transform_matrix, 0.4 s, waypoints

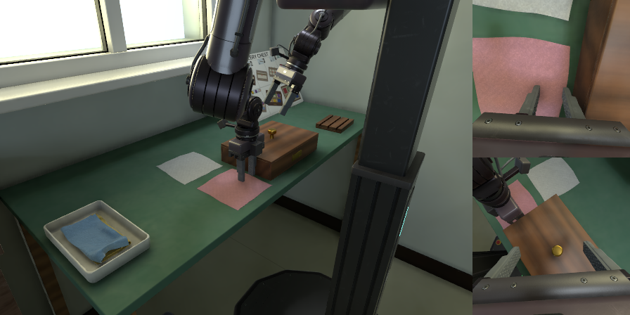R 274 -182 183, 27 38 -88, 82 -57 0, 110. L 257 0 19, 0 0 -100, -7 -100 0, 39. Base. Camera -196 668 482, 53 -72 -45, -81 -59 0
right matrix: 0.508 0.818 0.269 0.274 0.724 -0.575 0.382 -0.182 0.467 0.001 -0.884 0.183; gripper: 0.110
left matrix: 0.997 -0.074 -0.004 0.257 -0.074 -0.997 0.002 0.000 -0.004 -0.002 -1.000 0.019; gripper: 0.039
base: 0.000 0.000 0.000

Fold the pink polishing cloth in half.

right matrix: 0.508 0.818 0.269 0.274 0.725 -0.575 0.380 -0.182 0.466 0.002 -0.885 0.183
left matrix: 0.997 -0.073 -0.003 0.257 -0.073 -0.997 0.001 0.000 -0.003 0.000 -1.000 0.012
